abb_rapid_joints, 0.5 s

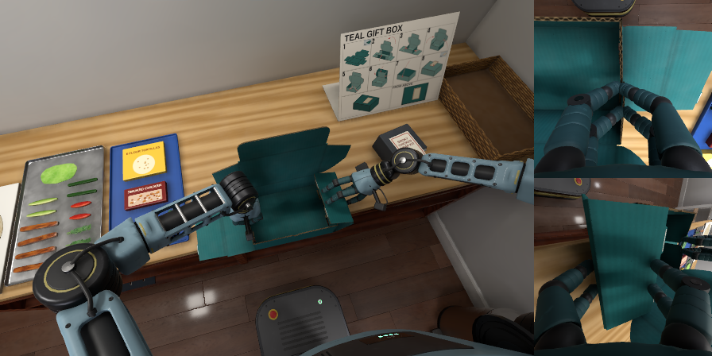R joints 80 59 -113 98 -49 38 98, 438 -151 946, 1 69 -73, 2 73 69, 68, tips 19 -42 131, 19 42 131, -19 42 131, -19 -42 131. L joints 82 37 -107 102 -103 70 158, 444 125 943, 4 0 -100, 1 100 0, 0, tips 18 1 130, 19 -9 132, -19 -4 130, -19 5 129. Torso joints 818. Base. Camera 215 104 1681, 41 -8 -91, -23 -97 -2
T_ROB_R: MoveAbsJ [79.7,59.0,-113.4,98.0,-48.7,38.4,97.8], vmax, fine, tool0;
T_ROB_R: g_MoveTo 67.9;
T_ROB_R: Set_thumb [18.8,-42.0,131.3];
T_ROB_R: Set_index [18.6,42.1,131.1];
T_ROB_R: Set_middle [-18.6,42.4,131.3];
T_ROB_R: Set_ring [-18.6,-41.8,131.0];
T_ROB_L: MoveAbsJ [82.5,37.3,-106.6,102.3,-103.1,69.8,157.6], vmax, fine, tool0;
T_ROB_L: g_MoveTo 0.0;
T_ROB_L: Set_thumb [17.6,0.9,129.7];
T_ROB_L: Set_index [18.6,-9.0,132.4];
T_ROB_L: Set_middle [-18.6,-4.1,129.7];
T_ROB_L: Set_ring [-18.6,4.7,129.5];
Set_torso [818.5];
Set_base [0.0,0.0,0.0];

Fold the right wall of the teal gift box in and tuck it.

T_ROB_R: MoveAbsJ [96.5,42.7,-127.3,103.1,-73.8,38.0,137.7], vmax, fine, tool0;
T_ROB_R: g_MoveTo 67.5;
T_ROB_R: Set_thumb [18.8,-41.6,131.3];
T_ROB_R: Set_index [18.6,42.2,131.1];
T_ROB_R: Set_middle [-18.6,42.8,131.3];
T_ROB_L: MoveAbsJ [81.8,36.8,-107.0,101.0,-103.1,69.2,157.0], vmax, fine, tool0;
T_ROB_L: Set_thumb [19.1,-2.6,128.4];
T_ROB_L: Set_index [18.6,2.9,126.9];
T_ROB_L: Set_middle [-18.6,1.6,127.0];
T_ROB_L: Set_ring [-18.6,-1.5,127.0];
Set_torso [817.2];
Set_base [0.0,0.1,0.0];
